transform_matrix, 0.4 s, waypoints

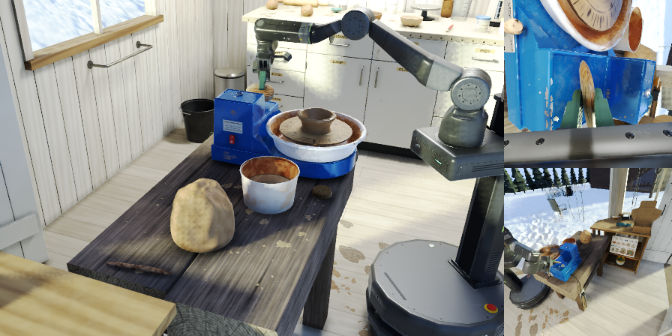R 673 -360 201, 29 74 -61, 22 57 79, 14. Base. Camera 1151 1326 801, -23 -85 -47, -97 25 1
matrix: -0.933 0.221 0.285 0.673 0.361 0.571 0.737 -0.360 0.000 0.790 -0.613 0.201; gripper: 0.014
base: 0.000 0.000 0.000

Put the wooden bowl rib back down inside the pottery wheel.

matrix: -0.936 0.215 0.279 0.680 0.352 0.572 0.740 -0.350 -0.001 0.791 -0.611 0.184; gripper: 0.000
